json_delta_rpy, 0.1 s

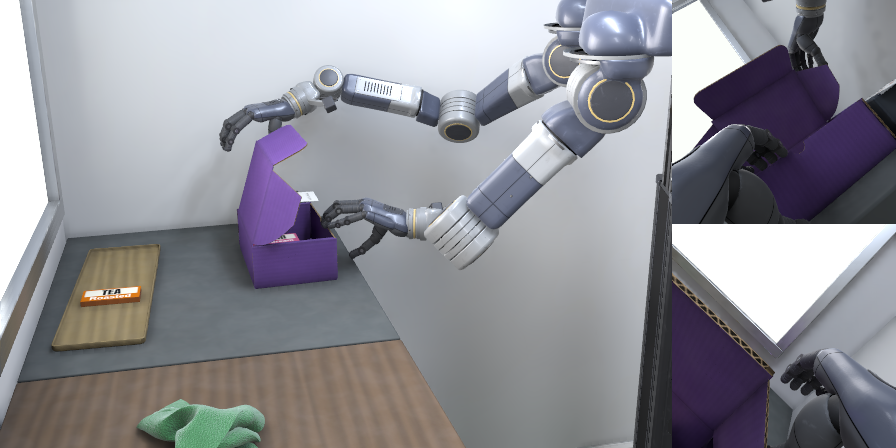R 753 -173 201, 43 25 -87, 69 52 50, 71, tips 15 3 124, 21 89 125, 4 89 125, -12 90 122, -28 92 108. L 532 -60 57, 80 3 -60, -60 -2 -80, 72, tips 15 -5 125, 22 -92 125, 4 -93 125, -12 -91 122, -26 -87 110. Base. Camera 271 1506 610, 16 -94 -31, -99 -16 -3

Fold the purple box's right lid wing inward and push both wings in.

{"left": {"position": {"x": -1.8, "y": 1.3, "z": 10.0}, "grip": 0.71, "ring": {"ring_x": -1.1, "ring_y": 0.2, "ring_z": 0.0}}}
